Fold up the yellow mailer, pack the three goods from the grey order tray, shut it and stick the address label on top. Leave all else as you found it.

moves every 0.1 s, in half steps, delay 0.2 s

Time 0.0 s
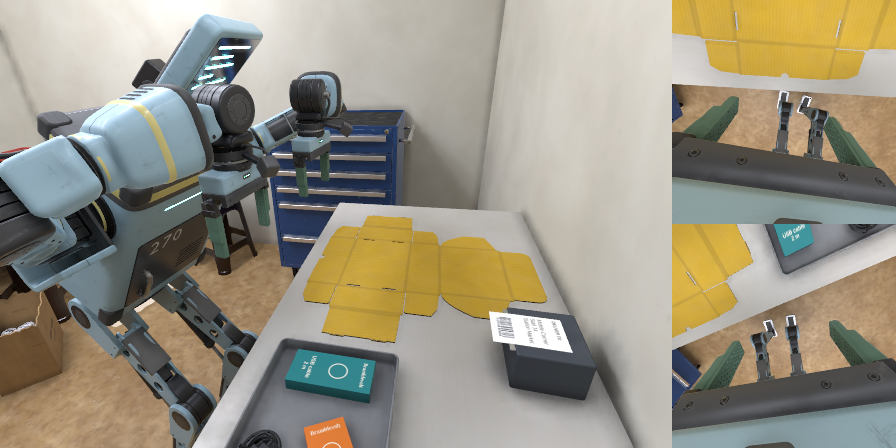C526 R459571387499600500459500409110e411531329 L485576463499600500459500409110e494536538

hold
R500496500e504506498 L500496500
R500486500e512514497 L500488500e508506496
R500474500e516512497 L500476500e512506491
R500464500e516502499 L500464500e510494492
R500454500500500498500e514490503 L500452500500500498500e506480492
R498444500e512482505 L498444500e504474492
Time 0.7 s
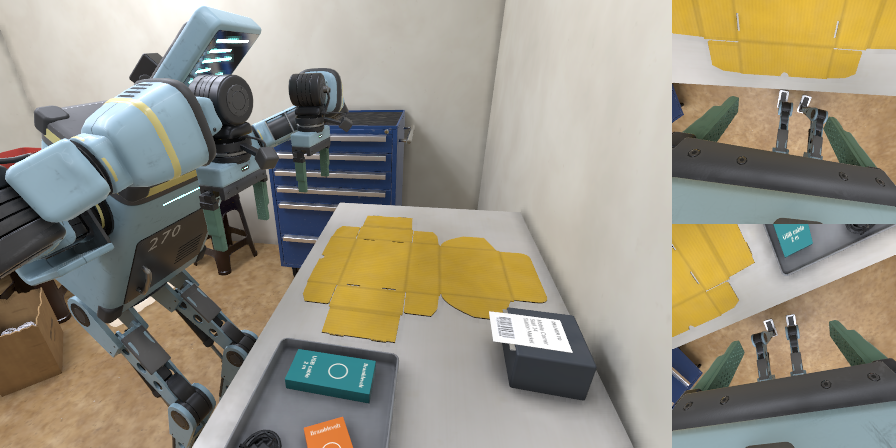C526 R459565387499600500459500409110e414532328 L485571463499600500459500409110e495536536

R498440500e512476509 L498442500e502468492
R500444500e508472510 L500444500e500466494
R500458500e504472506 L500458500e498470496
R500462500e502472506 L500462500500500500500e498470498
R500458500498500498500e502468506 L500458500e496466498
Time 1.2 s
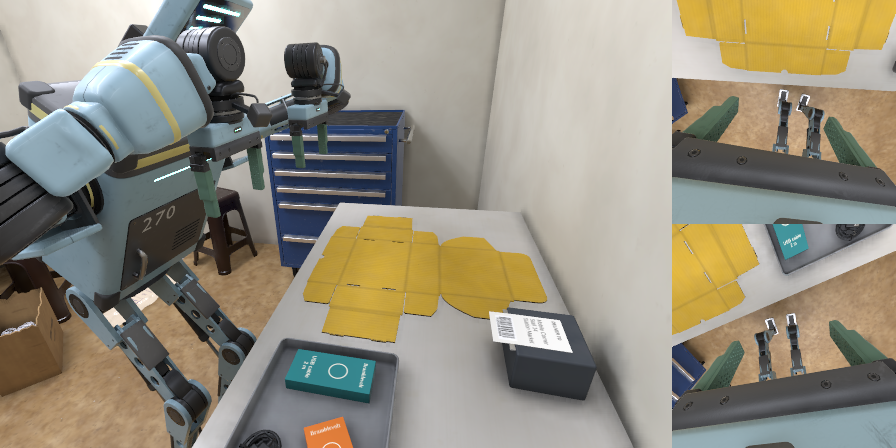C526 R459552387500600500459500409110e416527330 L484557463500600500459500409110e495529535

R500452502e500464508 L500452500e496462498
R500452502e498462508 L498454500e494460498
R500456500e496464508 L498456500e494462498
R498456500e494466508 L500456500e492462500
R500454500e494462510 L500452500e490460500
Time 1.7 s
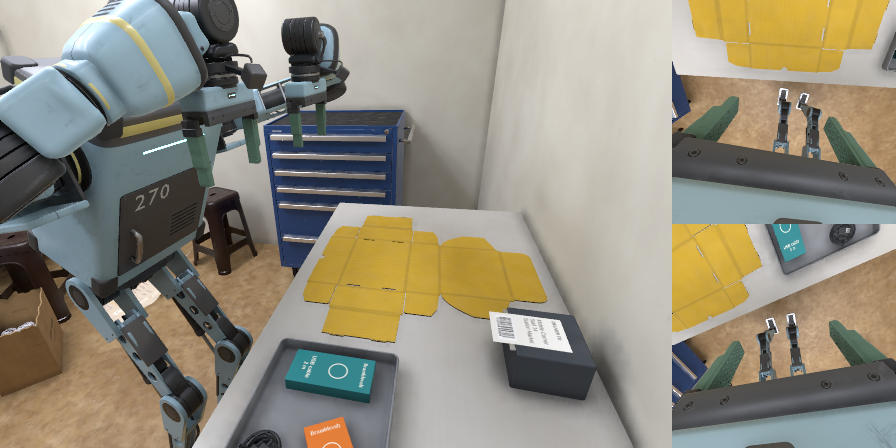C526 R459539387501600499459500409110e416516332 L484544463500600500459500409110e494518534

R500456500e490462510 L500456502500500498500e488462501
R500460500e490464510 L500460502e486464501
R500464500e489468513 L500464500500500500500e486466501
R502476500500500502500e486474511 L502476498500500502500e484474501
R504490500502500502500e488482509 L504490498500500502500e488488499
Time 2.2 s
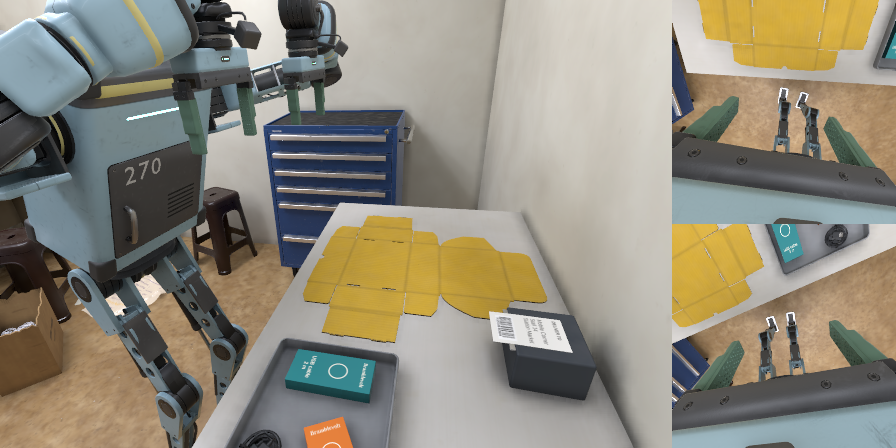C526 R458527387501600499459500409110e414507335 L484532463501600500459500409110e491507534

R504502498502500502500 L504502500502500502500e496504496
R502506498 L502506500e502510496
hold
hold
hold
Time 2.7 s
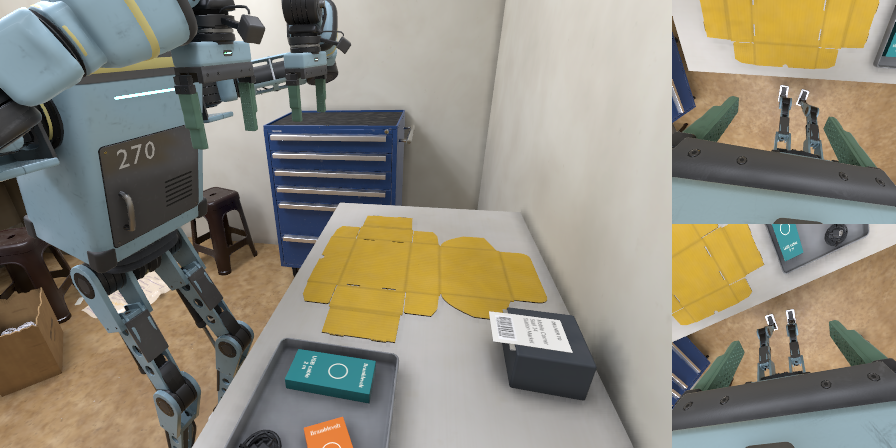C526 R459527387499600501459500409110e412505336 L485532463499600501459500409110e489507533

hold
B503504503
B508511508
B513519514
B517526519
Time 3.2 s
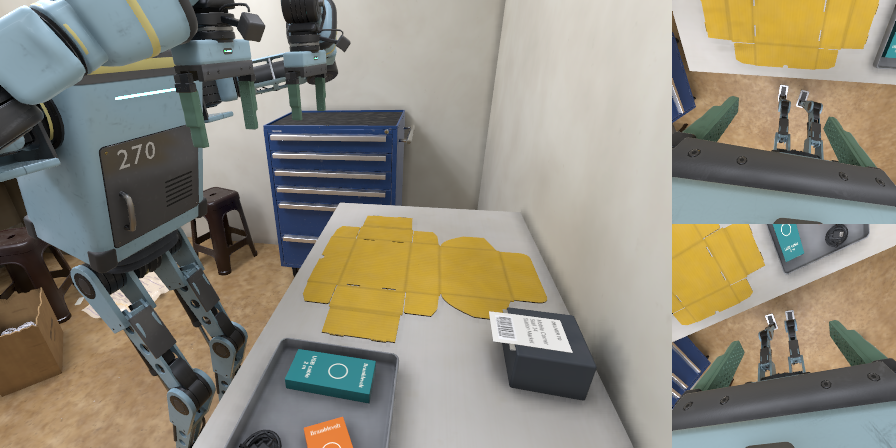C526 R461526388500600501460500408110e415505337 L486531464500600501460501408110e491507535

B520530522
B522533524
B523534525
B523533525
B521531523
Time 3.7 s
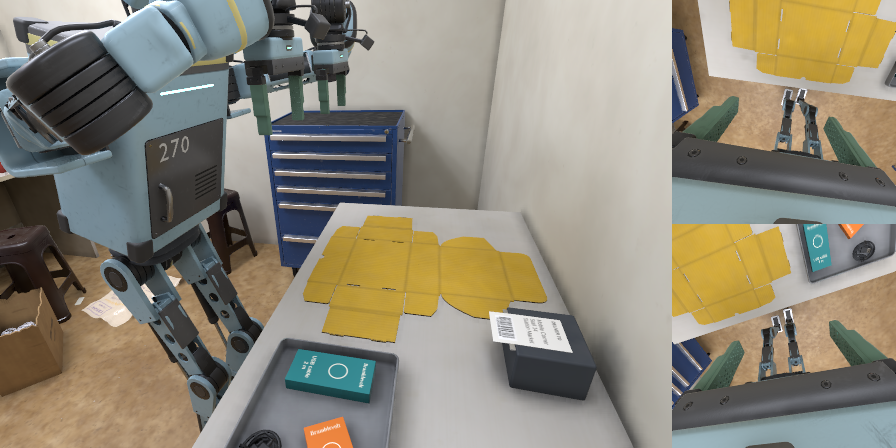C526 R483527407499600500468500405110e441505352 L502532484500600501468500405110e500507555

B518527520
B514521515
L494498497500500500500 B509513510
B504506505
hold
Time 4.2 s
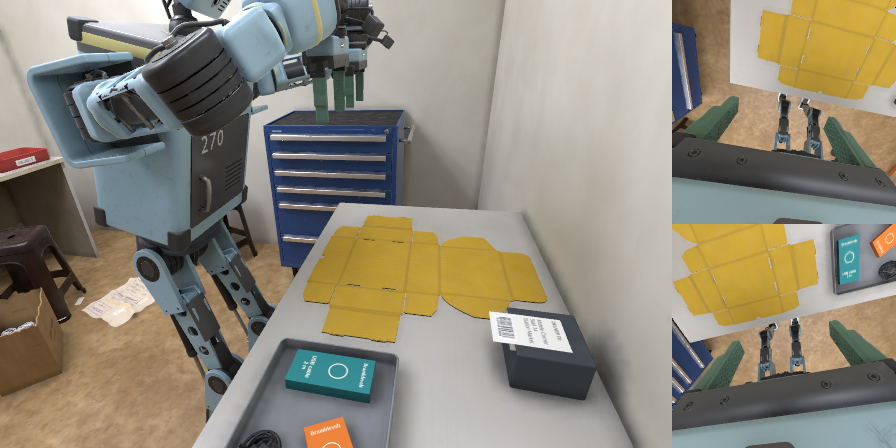C526 R500527423499600500474500403110e461505365 L513532502499600500474500403110e506507572

hold
hold
hold
hold
hold
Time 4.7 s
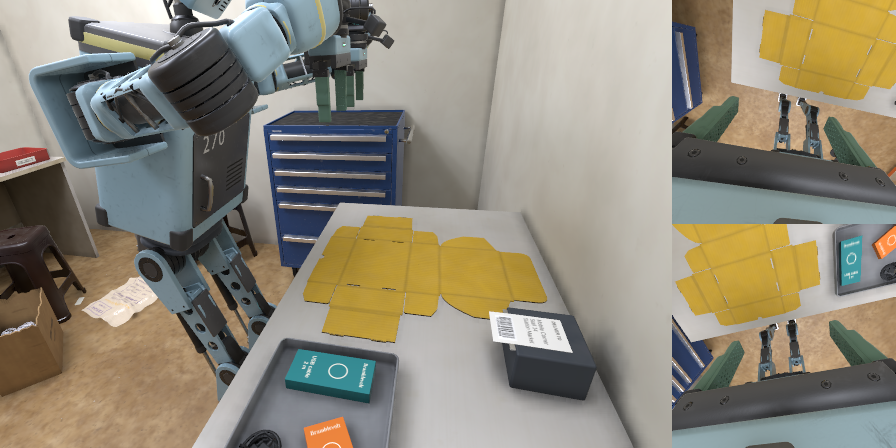C526 R500526423499600500474500403110e462505365 L513532502499600500474500403110e506507572

hold
E499500
E486500
E459501
E428501
E408501
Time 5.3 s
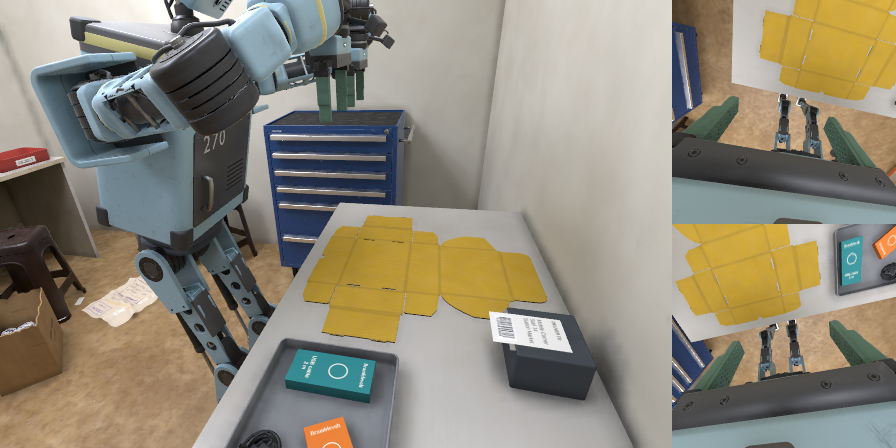C526 R500526423499600500474500403110e462505365 L513532502499600500474500403110e506507572

E409501
R500500500 E432501
hold
hold
hold
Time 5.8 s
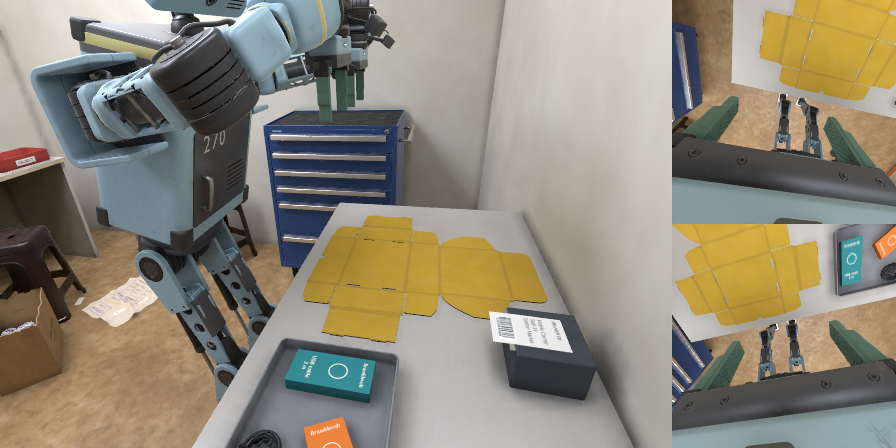C526 R500526423499600500474500403110e462505365 L513532502499600500474500403110e506507572

hold
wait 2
L506506498
L533538485499500498500e498492501
L562574472497500497500e500494496
L579590466496500495500e508516486
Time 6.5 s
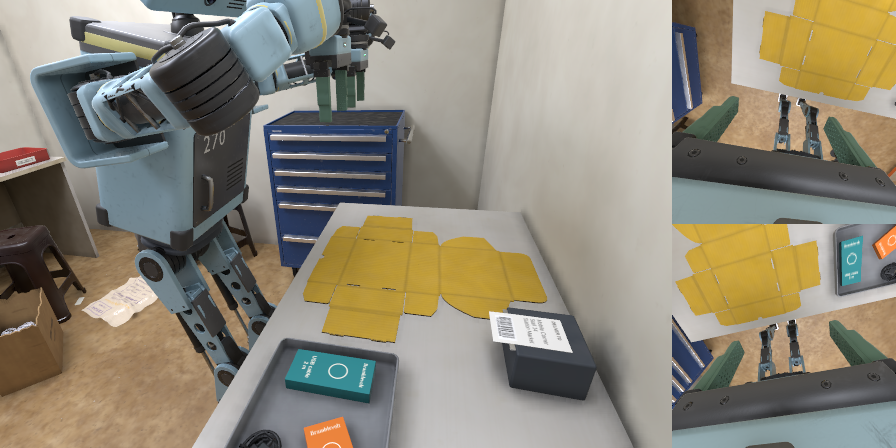C526 R500526423499600500474500403110e462505365 L514533501500600500474500403110e506507572

L581596465495500493500e514536475
L580594463495500493500
L578594464497500493500
L578594464497500493500
L580594463495500493500
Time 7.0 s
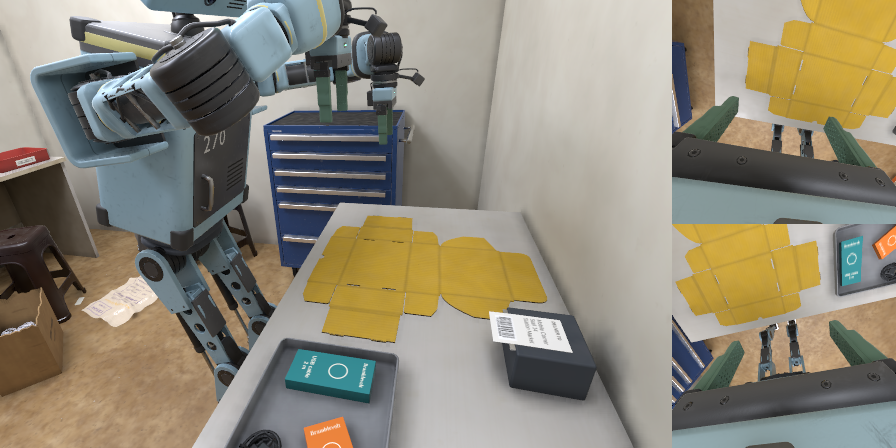C526 R500526423499600500474500403110e462504365 L536560491504600497475498403110e510515565

L580594463495500493500
L577596467495500493500
L566604471
L549612477497500493500
L527622488497500493500
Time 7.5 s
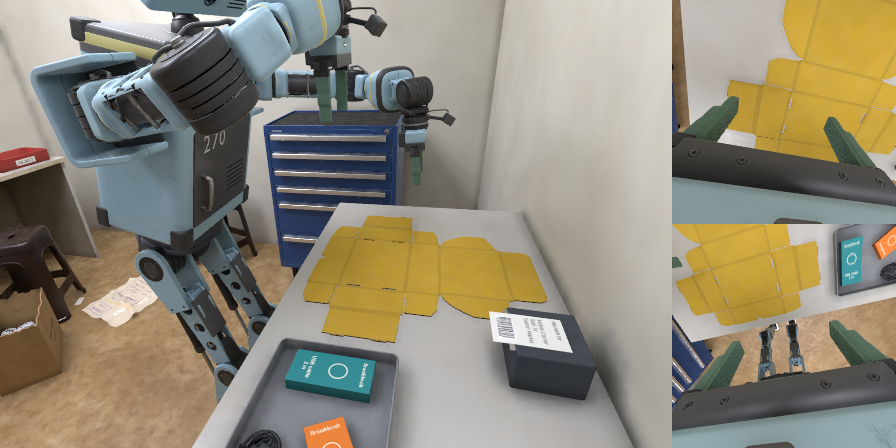C526 R500526423499600500474500403110e462504365 L556585482508599494475496403110e512528552

L511618496495500493500
L504576499
hold
L499500498
hold
